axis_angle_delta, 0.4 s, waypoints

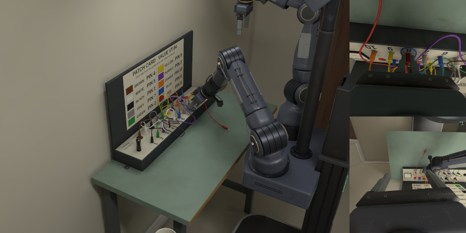R 393 -308 463, -1 0 -100, -10 100 0, 100. L 565 -130 83, 64 0 -77, 1 100 0, 10. Base. Camera -249 1397 1110, 43 -73 -53, -86 -51 0

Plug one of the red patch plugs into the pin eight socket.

right position: 0.0 0.0 -0.1
left position: 0.0 0.0 0.0; rotation: 0.25 0.97 0.05 0.2; gripper: 2.6
base: 0.0 0.0 0.0
